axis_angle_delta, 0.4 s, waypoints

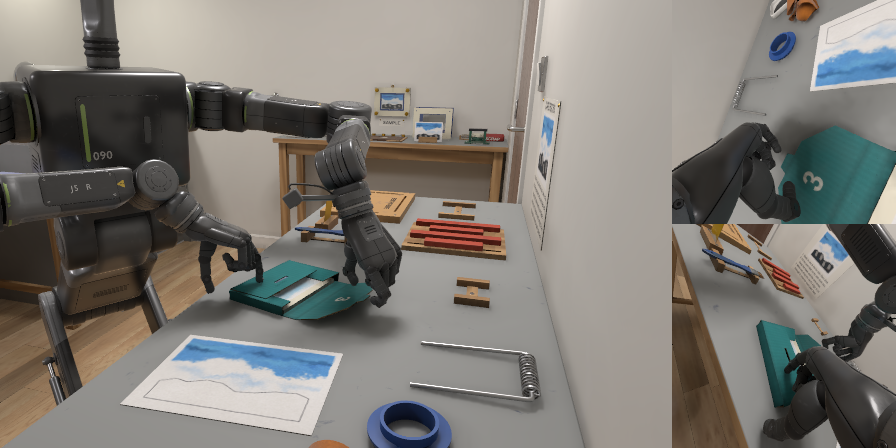R 377 79 830, 9 7 -99, 38 92 10, 50, tips 15 3 124, 15 91 125, 6 44 75, -10 40 66, -21 39 59. L 569 218 829, -20 15 -97, -97 12 22, 28, tips 16 -17 107, 16 -77 108, 6 -44 74, -9 -40 66, -22 -39 60. Base. Camera 1109 -300 1177, -73 62 -29, 64 77 0

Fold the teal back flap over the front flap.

right position: 0.1 -0.4 -1.3; rotation: -0.90 0.39 -0.20 2.5; gripper: 4.6; thumb: 0.0 0.0 0.0; index: 0.2 -0.7 0.1; middle: 0.0 0.0 0.0; ring: 0.0 -0.1 0.0; little: 0.0 0.0 0.0
left position: -0.1 0.3 -1.2; rotation: -0.27 -0.96 0.02 3.6; gripper: 2.5; thumb: 0.0 -0.2 -0.1; index: 0.0 0.2 -0.1; middle: 0.0 0.0 0.0; ring: -0.1 0.0 0.0; little: 0.0 0.0 0.0
base: 0.0 0.0 0.0
